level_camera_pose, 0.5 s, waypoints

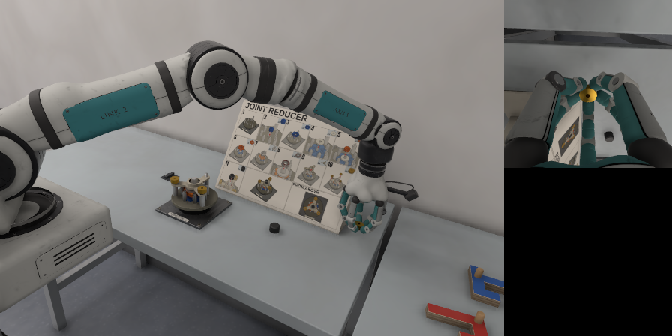R 301 504 747, 0 100 0, -99 0 -13, 20, tips 0 -17 145, 16 -6 146, 11 14 145, -11 15 145, -17 -6 145. Base. Camera 565, 2 43 90, 100 -5 0
R575626437500600500401500487020t500500500i500500500m500500500r500500500l500500500 B500500500

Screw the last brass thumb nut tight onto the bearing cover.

R570609440527596511405528486005t500512494i483506490m491487492r509486491l516506491
